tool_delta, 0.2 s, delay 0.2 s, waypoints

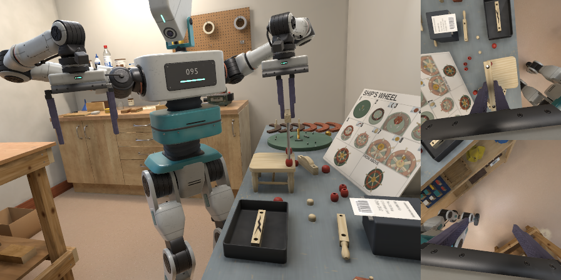R -345 146 730, 0 100 0, -88 0 -48, 128. L 223 159 832, 3 100 -6, -96 4 26, 17. Base. Camera 392, -2 25 97, 100 9 0

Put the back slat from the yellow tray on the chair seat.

R500500500 L498502569500500500483 B500500500
